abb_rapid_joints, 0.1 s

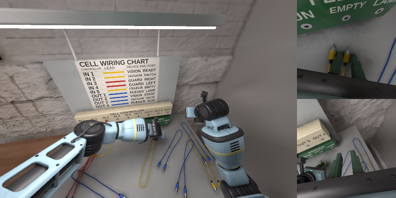R joints 37 13 -12 120 10 -105 18, 513 -238 250, 67 -1 -75, -1 -100 0, 21. L joints 78 -2 -108 62 51 -50 67, 542 -67 17, 47 -16 -87, -30 -96 1, 21. Torso joints 519. Base. Head 0 34. Camera 97 0 642, 83 0 -56, 0 -100 0
T_ROB_R: MoveAbsJ [36.8,13.0,-11.9,119.7,9.8,-105.2,17.7], vmax, fine, tool0;
T_ROB_R: g_MoveTo 21.2;
T_ROB_L: MoveAbsJ [78.5,-1.7,-108.3,61.8,51.4,-50.1,67.4], vmax, fine, tool0;
T_ROB_L: g_MoveTo 21.3;
Set_torso [519.1];
Set_base [0.0,0.0,0.0];
Set_head [0.0,34.4];

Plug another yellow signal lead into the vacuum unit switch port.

T_ROB_L: MoveAbsJ [78.5,-1.6,-108.3,61.9,51.4,-50.1,67.4], vmax, fine, tool0;
T_ROB_L: g_MoveTo 0.3;
